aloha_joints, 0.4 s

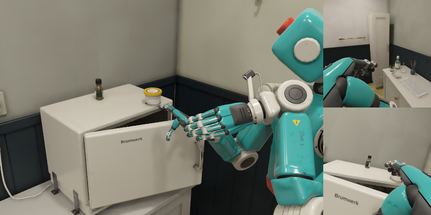R joints 7 18 -10 140 -52 -92 82, 323 -262 1182, 75 -36 -55, -2 -85 53, 63, tips 10 -25 70, 14 87 70, 2 87 71, -8 88 69, -20 83 55. L joints 73 31 -29 138 34 -111 104, 341 74 1345, 60 -59 -54, -79 -56 -26, 63, tips 10 8 81, 14 -69 82, 3 -70 83, -8 -70 80, -19 -69 68. Torso joints 526. Camera 542 565 1593, -23 -89 -39, -97 25 2
[1.279, 0.536, -0.509, 2.414, 0.592, -1.934, 1.818, 1.00, 0.010, 0.008, 0.081, 0.014, -0.069, 0.082, 0.003, -0.070, 0.083, -0.008, -0.070, 0.080, -0.019, -0.069, 0.068, 0.128, 0.319, -0.174, 2.436, -0.916, -1.606, 1.433, 1.00, 0.010, -0.025, 0.070, 0.014, 0.087, 0.070, 0.002, 0.087, 0.071, -0.008, 0.088, 0.069, -0.020, 0.083, 0.055, 0.526]

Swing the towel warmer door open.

[1.277, 0.536, -0.510, 2.414, 0.591, -1.932, 1.818, 1.00, 0.010, 0.008, 0.081, 0.014, -0.069, 0.082, 0.003, -0.070, 0.083, -0.008, -0.070, 0.080, -0.019, -0.069, 0.068, -0.009, 0.597, 0.096, 2.406, -0.450, -1.316, 1.397, 1.00, 0.010, -0.025, 0.069, 0.014, 0.087, 0.070, 0.002, 0.087, 0.071, -0.008, 0.088, 0.068, -0.021, 0.083, 0.055, 0.527]
